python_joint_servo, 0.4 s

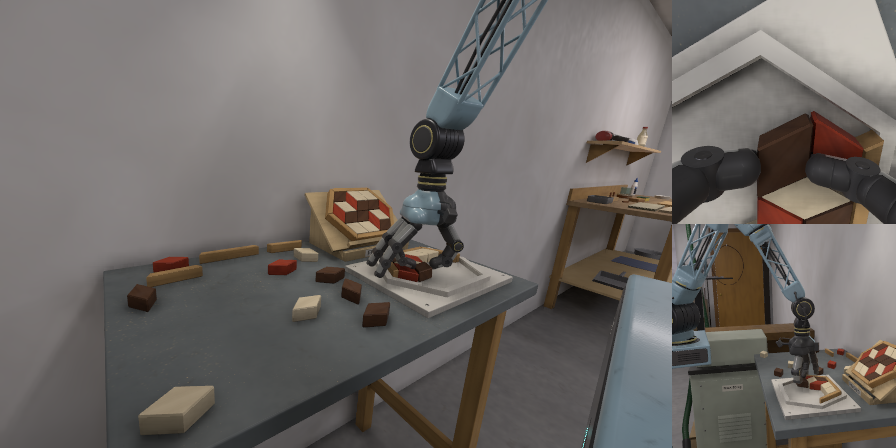R joints 45 28 17 125 -18 30 -66, 499 -269 44, -3 0 -100, 63 78 -2, 31, tips 0 -28 158, 30 106 170, 0 25 160, -30 110 168. Torso joints 506. Base. Camera 183 343 295, 68 -69 -24, -70 -71 7
arm.servo_j([0.788, 0.496, 0.291, 2.180, -0.313, 0.527, -1.146])
arm.gripper.move(0.031)
arm.move_thumb(0.000, -0.028, 0.158)
arm.move_index(0.030, 0.106, 0.170)
arm.move_middle(0.000, 0.025, 0.160)
arm.move_ring(-0.030, 0.110, 0.168)
torso.move(0.506)
base.move(0.000, 0.000, 0.000)

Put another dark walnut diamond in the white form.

arm.servo_j([0.789, 0.494, 0.293, 2.180, -0.311, 0.530, -1.147])
arm.gripper.move(0.040)
arm.move_thumb(0.000, -0.033, 0.158)
arm.move_middle(0.000, 0.031, 0.160)
arm.move_ring(-0.030, 0.111, 0.168)
